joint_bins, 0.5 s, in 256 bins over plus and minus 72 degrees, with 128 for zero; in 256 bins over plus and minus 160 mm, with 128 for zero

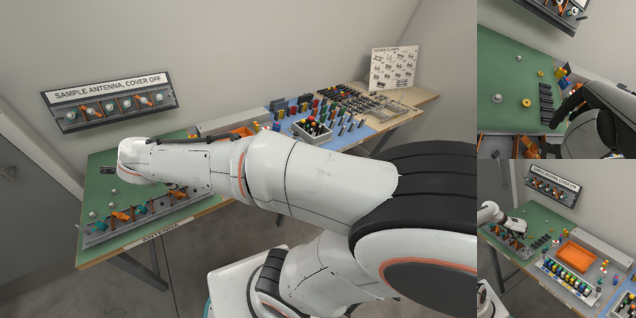R joints -42 -13 127 -60 64 66, 457 207 102, 3 -1 -100, 94 -34 3, 12, tips 30 41 177, 30 92 178, 8 57 91, -14 54 84, -30 53 77. Torso joints 394. Base. Camera 17 131 611, 67 -23 -71, -32 -95 0

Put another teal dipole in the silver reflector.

158 124 131 181 83 49 23 128 128 128 128 128 128 128 128 128 128 128 128 128 128 128 128 128 128 128
